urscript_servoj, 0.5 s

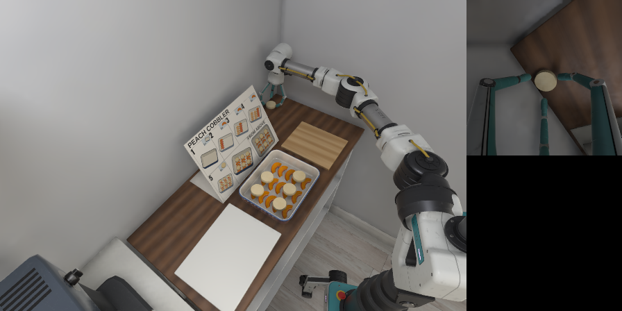R joints 95 68 -89 46 89 -81 -117, 553 -802 32, 14 -6 -99, -7 99 -7, 66, tips 0 -40 199, 34 20 199, -34 20 199. Torso joints 286. Base. Camera 404 347 989, 21 -60 -77, -97 -24 -7
servoj([1.6515, 1.1921, -1.5457, 0.7954, 1.5469, -1.4194, -2.0471])
rq_move(158)
set_thumb([0.000, -0.040, 0.199])
set_index([0.034, 0.020, 0.199])
set_middle([-0.034, 0.020, 0.199])
set_torso([0.286])
set_base([0.000, 0.000, 0.0000])

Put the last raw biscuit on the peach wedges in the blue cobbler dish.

servoj([1.6121, 1.1827, -1.5394, 0.7714, 1.5604, -1.3848, -2.0615])
set_index([0.035, 0.020, 0.199])
set_middle([-0.035, 0.020, 0.199])
set_base([0.000, 0.000, -0.0003])
